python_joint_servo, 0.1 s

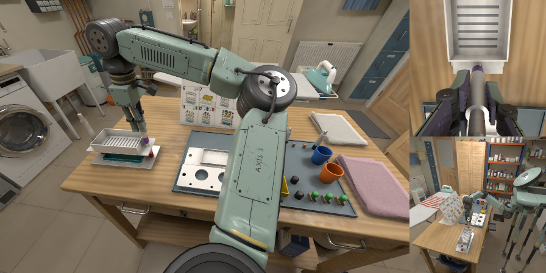R joints 18 114 -75 95 116 -101 -9, 616 279 170, 0 0 -100, 100 4 0, 17. Torso joints 607. Base. Head 8 42. Camera 239 12 492, 73 10 -68, 14 -99 0
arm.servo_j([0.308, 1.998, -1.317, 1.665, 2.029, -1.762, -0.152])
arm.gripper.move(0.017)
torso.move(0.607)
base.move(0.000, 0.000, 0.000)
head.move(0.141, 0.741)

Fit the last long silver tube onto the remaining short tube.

arm.servo_j([0.311, 1.987, -1.323, 1.679, 2.019, -1.753, -0.147])
arm.gripper.move(0.007)
head.move(0.142, 0.741)
